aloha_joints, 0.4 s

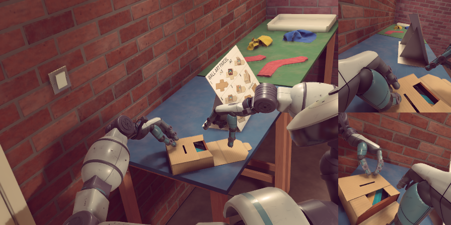R joints 113 39 -77 104 62 -47 45, 812 43 96, 7 37 -93, 85 47 25, 75, tips 21 -7 153, 21 123 155, 9 54 93. L joints 96 50 -52 82 106 -56 8, 868 219 79, -18 -64 -75, -93 35 -8, 10, tips 21 -43 153, 30 -73 154, 6 -73 155. Torso joints 286. Base. Camera -302 391 847, 87 -13 -47, -22 -97 -13
[1.683, 0.874, -0.912, 1.430, 1.845, -0.981, 0.140, 0.08, 0.021, -0.043, 0.153, 0.030, -0.073, 0.154, 0.006, -0.073, 0.155, 1.979, 0.680, -1.342, 1.814, 1.088, -0.815, 0.782, 0.63, 0.021, -0.007, 0.153, 0.021, 0.123, 0.155, 0.009, 0.054, 0.093, 0.286, 0.000, 0.000, 0.000]

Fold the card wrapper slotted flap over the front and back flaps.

[1.674, 0.869, -0.921, 1.418, 1.847, -0.988, 0.138, 0.09, 0.022, -0.043, 0.153, 0.030, -0.073, 0.155, 0.005, -0.075, 0.157, 2.004, 0.468, -1.342, 1.532, 1.235, -0.938, 0.871, 0.63, 0.021, -0.007, 0.153, 0.021, 0.123, 0.155, 0.009, 0.054, 0.093, 0.286, 0.000, 0.000, 0.000]
